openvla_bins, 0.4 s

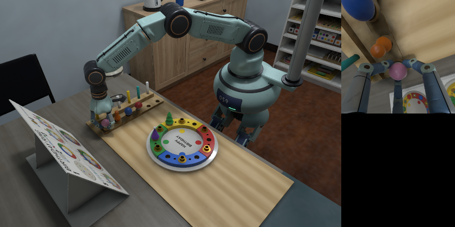R -276 48 1055, 1 78 63, -19 62 -76, 23, tips 0 -20 145, 17 9 146, -17 10 146. Base. Camera 744, 0 -78 -63

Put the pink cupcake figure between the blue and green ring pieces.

144 109 99 128 128 128 15 128 125 130 132 130 130 125 129 129 128 128 128
